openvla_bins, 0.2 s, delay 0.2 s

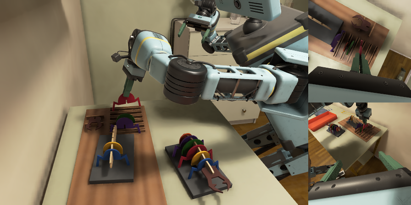R 178 -315 1082, -45 84 -29, -87 -35 34, 110. L -109 -37 873, -32 88 35, -36 -46 81, 4. Base. Camera 519, 1 -87 -49

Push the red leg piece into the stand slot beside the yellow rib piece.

128 128 128 128 128 128 255 126 139 94 126 139 135 1 128 128 128
